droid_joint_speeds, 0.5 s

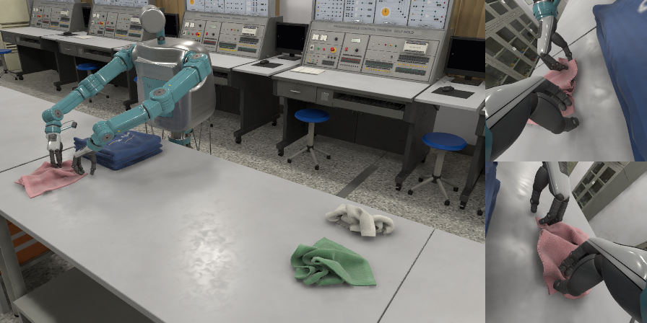R joints 75 4 -64 26 80 -46 -36, 681 -73 817, 1 2 -100, 70 71 3, 17, tips 15 24 124, 21 54 126, 4 58 125. L joints 79 11 -86 34 110 -46 -53, 653 90 816, 1 -2 -100, -50 87 -3, 27, tips 15 -26 124, 21 -68 125, 4 -68 125. Torso joints 286. Base. Camera 1540 1559 1598, -73 -53 -42, -59 81 0

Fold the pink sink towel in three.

[0.00, 0.00, 0.00, -0.01, 0.00, 0.00, 0.00, 1.00, 0.000, 0.015, 0.001, 0.000, -0.009, -0.001, 0.000, -0.015, 0.001, 0.00, 0.00, 0.00, 0.00, 0.00, 0.00, 0.00, 0.71, 0.000, 0.000, 0.000, 0.000, -0.002, 0.002, 0.000, 0.000, 0.000, 0.000, 0.000, 0.000, 0.000]
